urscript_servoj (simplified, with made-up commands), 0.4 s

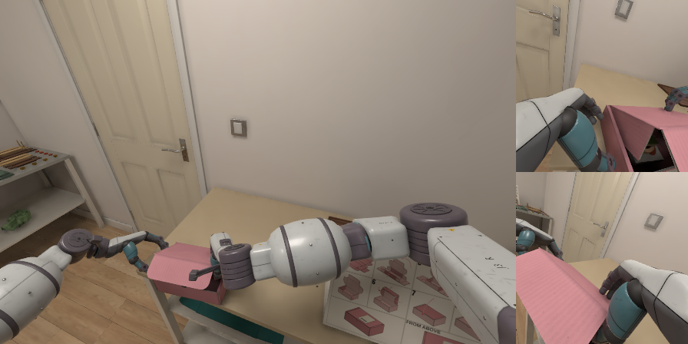R joints 81 32 -100 117 13 -71 102, 609 70 917, 18 22 -96, 98 6 20, 63, tips 20 15 153, 29 98 154, 6 98 154. L joints 43 50 -37 78 105 -57 -4, 686 294 868, -31 -67 -68, -94 31 12, 77, tips 21 -10 153, 30 -107 155, 6 -107 155. Torso joints 541. Base. Camera 152 -12 1543, 85 -11 -52, -13 -99 0
right: servoj([1.4179, 0.5631, -1.7373, 2.0487, 0.2251, -1.2400, 1.7777])
right: rq_move(121)
right: set_thumb([0.020, 0.015, 0.153])
right: set_index([0.029, 0.098, 0.154])
right: set_middle([0.006, 0.098, 0.154])
left: servoj([0.7558, 0.8658, -0.6496, 1.3604, 1.8364, -0.9961, -0.0740])
left: rq_move(91)
left: set_thumb([0.021, -0.010, 0.153])
left: set_index([0.030, -0.107, 0.155])
left: set_middle([0.006, -0.107, 0.155])
set_torso([0.541])
set_base([0.000, 0.000, 0.0000])

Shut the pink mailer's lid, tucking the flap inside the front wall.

right: servoj([1.4162, 0.5602, -1.7377, 2.0414, 0.2333, -1.2360, 1.7765])
right: rq_move(127)
right: set_thumb([0.021, 0.017, 0.153])
right: set_middle([0.006, 0.097, 0.154])
left: servoj([0.7169, 0.7566, -0.5543, 1.1682, 2.0374, -1.1108, -0.2766])
left: rq_move(18)
left: set_thumb([0.021, 0.009, 0.153])
left: set_index([0.030, -0.125, 0.155])
left: set_middle([0.006, -0.125, 0.155])
